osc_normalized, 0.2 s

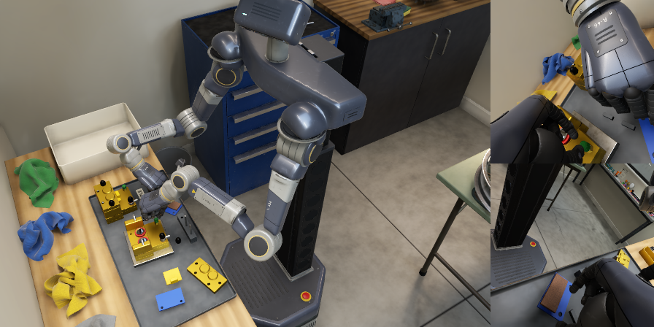R 400 -159 68, 0 0 -100, -59 81 0, 28, tips 15 17 125, 15 76 126, 6 44 74, -10 40 66, -21 39 60. L 454 -48 96, 4 -3 -100, -86 50 -5, 2, tips 16 -34 123, 16 -58 124, 6 -44 73, -10 -40 65, -21 -39 59. Base. Camera 638 915 1272, -34 -62 -71, -88 48 0

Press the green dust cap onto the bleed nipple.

[0.000, 0.000, 0.000, 0.000, 0.000, 0.000, 0.43, 0.000, 0.000, 0.000, 0.000, 0.000, 0.000, 0.000, 0.000, 0.000, 0.000, 0.000, 0.000, 0.000, 0.000, 0.000, 0.000, 0.000, 0.000, 0.000, 0.000, 0.000, 0.78, -0.010, 0.067, 0.013, -0.014, -0.070, 0.017, 0.000, 0.000, 0.019, 0.000, 0.000, 0.011, -0.004, 0.004, 0.013, 0.000, 0.000, 0.000]
